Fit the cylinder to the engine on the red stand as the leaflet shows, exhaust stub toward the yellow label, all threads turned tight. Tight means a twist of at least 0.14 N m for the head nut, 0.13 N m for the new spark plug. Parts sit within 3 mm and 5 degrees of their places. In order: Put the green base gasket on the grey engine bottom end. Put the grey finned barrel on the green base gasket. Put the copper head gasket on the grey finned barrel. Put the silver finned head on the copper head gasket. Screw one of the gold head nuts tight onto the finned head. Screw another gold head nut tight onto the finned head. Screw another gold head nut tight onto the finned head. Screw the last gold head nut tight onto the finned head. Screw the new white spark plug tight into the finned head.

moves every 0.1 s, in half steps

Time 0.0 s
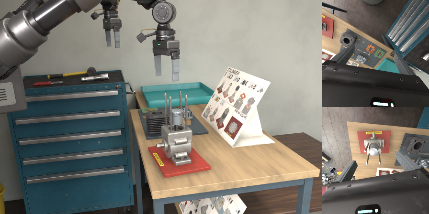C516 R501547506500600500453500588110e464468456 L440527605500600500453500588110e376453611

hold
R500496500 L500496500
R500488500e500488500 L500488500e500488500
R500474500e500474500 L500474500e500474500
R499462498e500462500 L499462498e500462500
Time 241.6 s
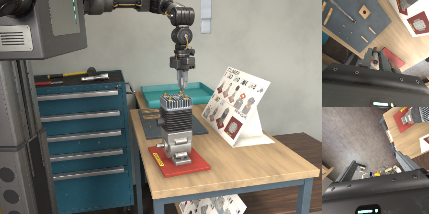C516 R523505421500600500511500599110e464426402 L519569567500600500566500425020e495475616

L491462450500460500500e517458459
L491460450500460500500e516454454
L489462451501460502500e514464456
L491460447498460501500e511466458
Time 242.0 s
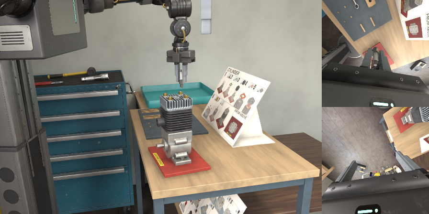C516 R523505421500600500511500599110e464426401 L517560555500600500587500450020e499466607

L489464448498460501500e510464454
L489464448500460500500e509462455
L490466445500458500500e509470452
L490468445500460500500e508472451
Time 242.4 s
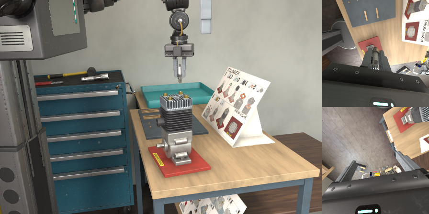C516 R523505421500600500511500599110e464426402 L515554546500600500596500474020e501460598

L490468443498460501500e505464448
L490470443498460501500
L488472444500460500500
L490476443500460500500e504486449
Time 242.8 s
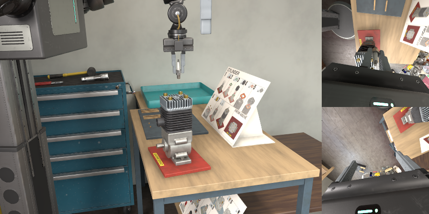C516 R523505421500600500511500599110e464426401 L513547532500600500600500506020e502454588

L490482440500460500500e500476439
L489488438500460500500e500482439
L486496438500460500500e501496441
L487506437498460501500e503510442
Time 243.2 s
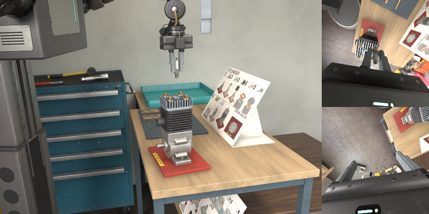C516 R523505421500600500511500599110e464426401 L511544521500600500595500531020e502451575

L490518443500460500500
L491530447500460500500
L492538457500464500500
L494540468499470498500
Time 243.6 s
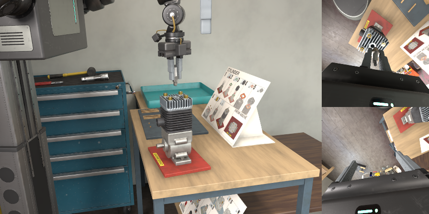C516 R523505421500600500511500599110e464426402 L509550509500600501580500559020e503457564

L496532483499478498500
L498516494
hold
hold
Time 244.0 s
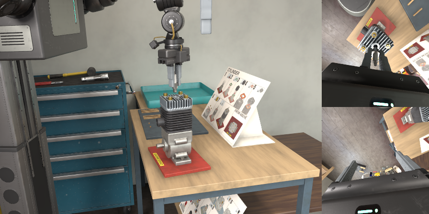C516 R523505421500600500511500599110e464426402 L508554506500600500574500567020e503461562

hold
L502504499500488500500
L502510499500476500500
L502514499500468500500
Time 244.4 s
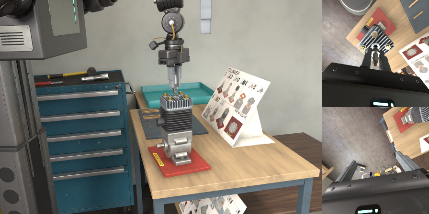C516 R523505421500600500511500599110e464426402 L508555506500600500570500571020e504462562

L501514502500466500500
L501514502500474500500
L500514500500486500500
L500514500
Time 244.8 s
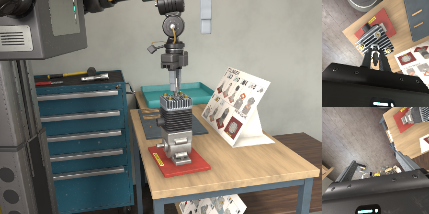C516 R523505421500600500511500599110e464426401 L509558506500600500554500584020e504466562

L500516500
L500516500
L500514500500506500500
L500508500500542500500e499490496
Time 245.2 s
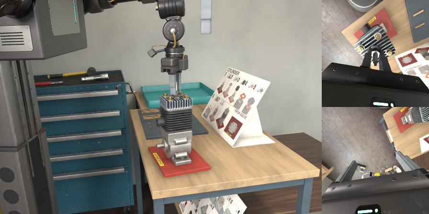C516 R523505421500600500511500599110e464426401 L508561506500600500554500584020e504468562

L500506500500582500500e496478490
L500506500500604500500
L500506500500610500500
L500506500500610500500
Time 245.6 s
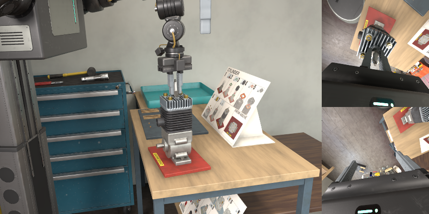C516 R522505421500600500511500599110e464426401 L508561506500600500594500533020e504463560

L500506500500610500500e495478488
L500506500500610500500
L500506500500608500500e493474485
L501506502500610500500
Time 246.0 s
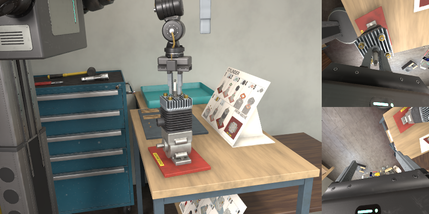C516 R522505421500600500511500599110e464426401 L508561506500600500594500467020e502458557

L500506500500610500500
L500506500500608500500
L500506500500608500500
L500506500500610500500e498492494
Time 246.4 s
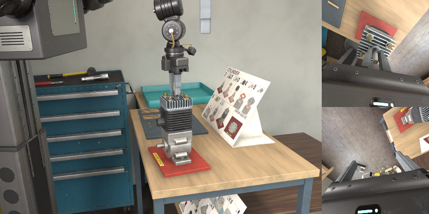C516 R522505421500600500511500599110e464426401 L508561506500600500536500407020e501454555

L500506500500610500500
L500506500500610500500e501502502
L500504500500610500500
L500504500500610500500e501504502
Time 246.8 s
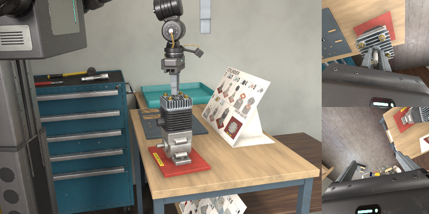C516 R522505421500600500511500599110e464426401 L508561506500600500460500408020e501453554

L500504500500610500500
L500504500500608500500e503508503
L500504500500610500500
L500504500500608500500e503508503
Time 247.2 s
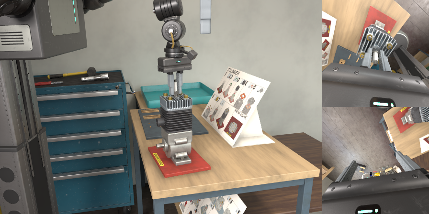C516 R522505421500600500511500599110e464426401 L508561506500600500407500462020e501453554

L500504500500610500500
L500504500500610500500e501506502
L500504500500610500500
L500504500500608500500e500500500
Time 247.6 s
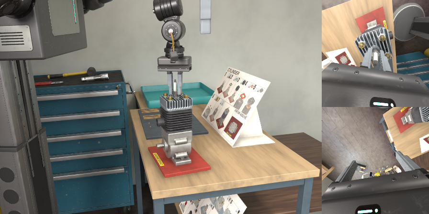C516 R522505421500600500511500599110e464426401 L508561506500600500407500538020e500453554

L500504500500610500500e500502497
L500504500500608500500
L500504500500602500500
L500504500500566500500
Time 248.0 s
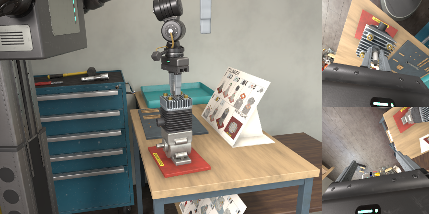C516 R522505421500600500511500599110e464426401 L509561506500600500458500591020e500451553

hold
L500504500500506500500
hold
hold
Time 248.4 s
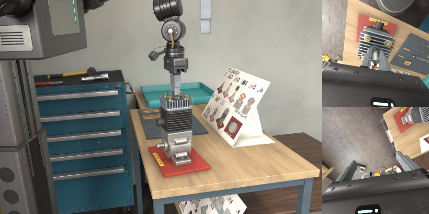C516 R522505421500600500511500599110e464426401 L509561506500600500470500595020e499451552

L500504500500500500512
hold
hold
hold
L500500500500492500500
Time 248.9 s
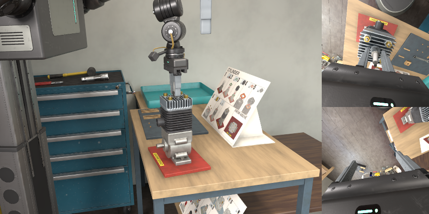C516 R523505421500600500511500599110e464426401 L509562506500600500469500595032e500451552

L498498501500456500500
L498498501500416500500
L500498503500392500500
L501498502500388500500
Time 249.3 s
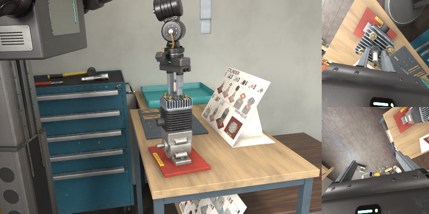C516 R522505421500600500511500599110e464426401 L508562506500600500435500576032e501454555

L500500500500388500500
L502500499500388500500e507522515
L499500498500388500500
L500500500500386500500
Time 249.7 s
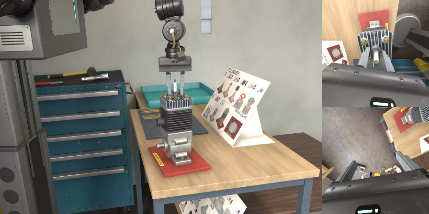C516 R523505421500600500511500599110e464426401 L509561506500600500400500495032e503459558

L498500501500388500500
L500500500500388500500
L500500500500388500500e504520507
L500500500500388500500
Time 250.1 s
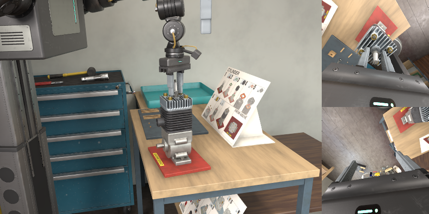C516 R523505421500600500511500599110e464426401 L509562506500600500427500431032e504465561

L500500500500388500500
L500500500500388500500e502518506
L498500501500388500500e500502500
L500500500500388500500
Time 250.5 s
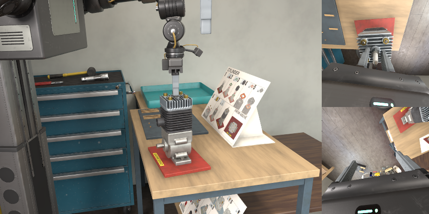C516 R523505421500600500511500599110e464426401 L509561506500600500509500400032e504468562

L500500500500388500500e499496496
L500500500500388500500
L500500500500388500500e499496496
L498500501501388502500e500496500
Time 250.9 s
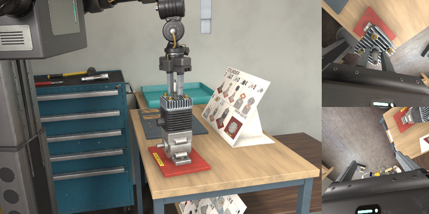C516 R523505421500600500511500599110e464426401 L509562506500600500571500430032e504468562

L500498500500388500500e500498500
L499500498500386500500e500496500
L500500500500388500500
L498500501500390500500e500498500
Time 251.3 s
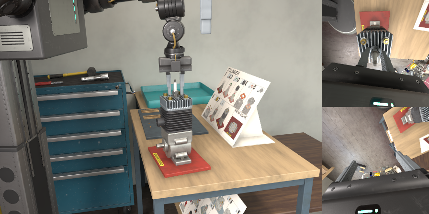C516 R523505421500600500511500599110e464426401 L509562506500600500599500513032e504468561

L498500501500388500500e500498500
L500500500500396500500
L500500500498432501500
hold
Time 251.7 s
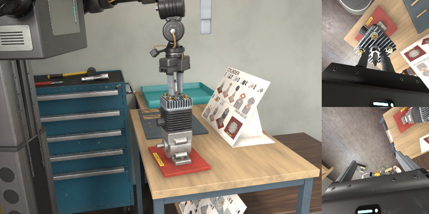C516 R523505421500600500511500599110e464426401 L509562506500600500569500573032e504469562

L498500501500496500500
hold
hold
L500500500500500500485
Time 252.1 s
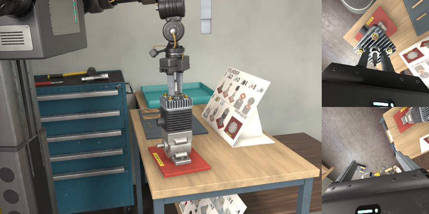C516 R523505421500600500511500599110e464426401 L509562506500600500567500574032e504469562

hold
L500500500
hold
L501500502500508500500
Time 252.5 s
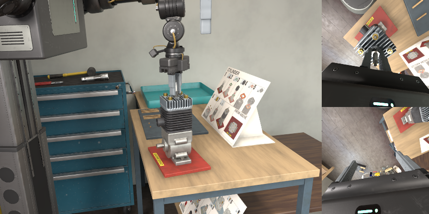C516 R522505421500600500511500599110e464426401 L508562506500600500567500574020e504469562

L501500502500546500500
L501500502500586500500e496478490
L501500502500608500500
L501500502500612500500
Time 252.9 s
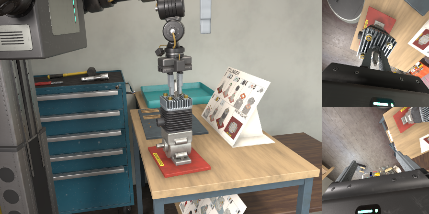C516 R522505421500600500511500599110e464426401 L508562506500600500594500533020e504466561

L501500502500614500500e494470487
L501500502500614500500
L501500502500612500500
L501500502500612500500
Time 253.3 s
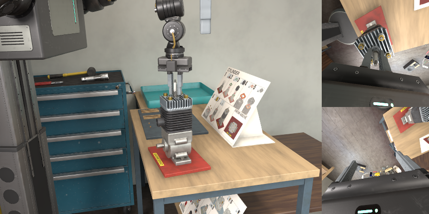C516 R522505421500600500511500599110e464426401 L508562506500600500593500464020e503461559

L501500502500612500500
L501500502499612498500e491470484
L501500502499612498500
L501500502500614500500
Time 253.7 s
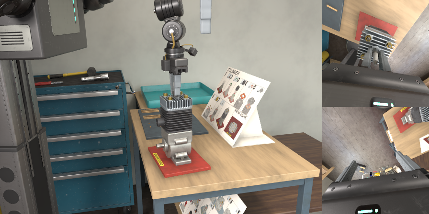C516 R522505421500600500511500599110e464426401 L508562506500600500538500408020e501455556

L501500502500612500500e495486491
L501500502499612498500e496492493
L501500502499612498500e499498498
L501500502500614500500e500500500
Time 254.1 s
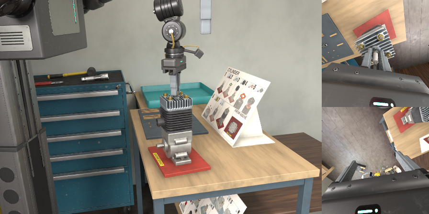C516 R522505421500600500511500599110e464426401 L508562506500600500451500413020e501453554

L501500502500614500500e501502502
L501500502499612498500e500500500
L501500502499612498500e500500500
L501500502500612500500e500500500
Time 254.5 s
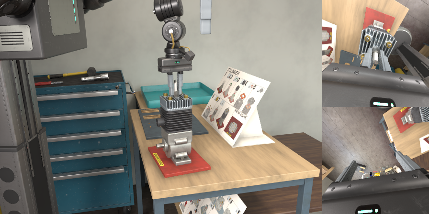C516 R522505421500600500511500599110e464426401 L508562506500600500403500475020e501453554

L500500500500612500500e500500500
L500500500500612500500e500500500
L500500500500612500500e500502500
L500500500500612500500
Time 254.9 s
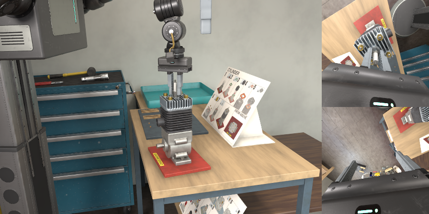C516 R523505421500600500511500599110e464426401 L508562506500600500415500552020e501453554

L500500500500614500500e496488495
L500500500500604500500
L501500502500566500500
L501500502500528500500
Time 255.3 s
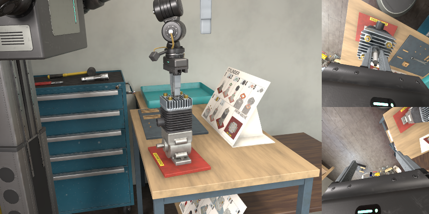C516 R523505421500600500511500599110e464426401 L509562506500600500467500595020e500451552

hold
hold
L500500500500498500512
hold
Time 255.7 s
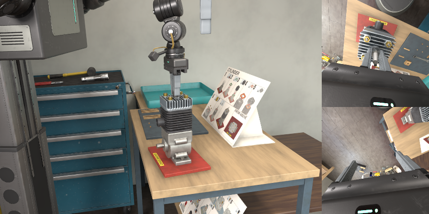C516 R522505421500600500511500599110e464426401 L509562506500600500470500595020e499451552

hold
L500500500
L500500500500492500500
L500500500500456500500
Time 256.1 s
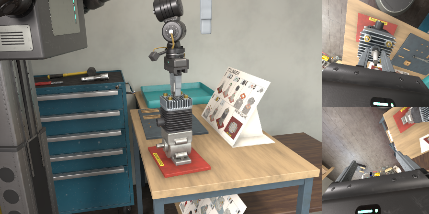C516 R523505421500600500511500599110e464426401 L509562506500600500468500595032e500451552

L500500500500414500500
L500500503500392500500
L500500503500388500500
L500500500500388500500e507520515
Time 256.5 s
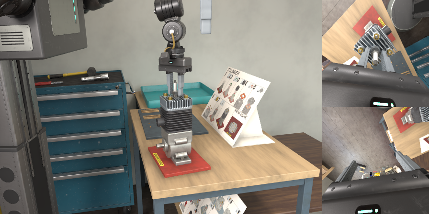C516 R523505421500600500511500599110e464426401 L509562506499600500415499553032e502456556

L499500498499386498500
L499498498500388500500
L500500500500388500500
L501500502500388500500
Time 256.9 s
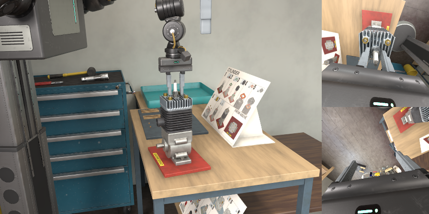C516 R522505421500600500511500599110e464426401 L509562506500600500401500485032e503461559

L498500501500390500500
L498500501500388500500
L500500500501386502500e503520503
L500500500501388502500
